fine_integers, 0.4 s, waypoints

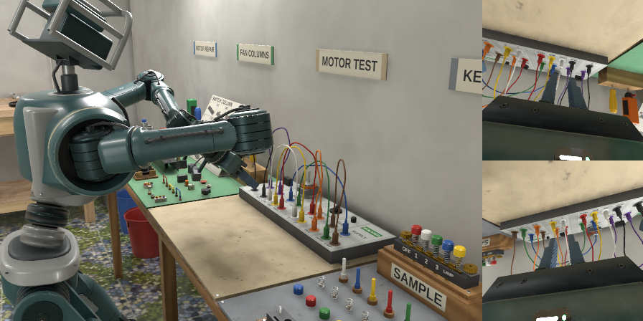R 468 -57 159, 71 1 -71, -2 100 0, 22. L 466 100 158, 71 0 -70, 0 100 1, 22. Base. Camera -63 -1224 572, 38 89 -26, 92 -40 -1
46831,-5682,15905,-192,23548,73,2178,46632,10043,15819,85,23511,63,2177,0,0,0

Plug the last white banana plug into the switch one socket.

46710,-5706,15958,-185,23563,67,2178,46574,10016,15942,73,23515,82,2177,-9,-4,0
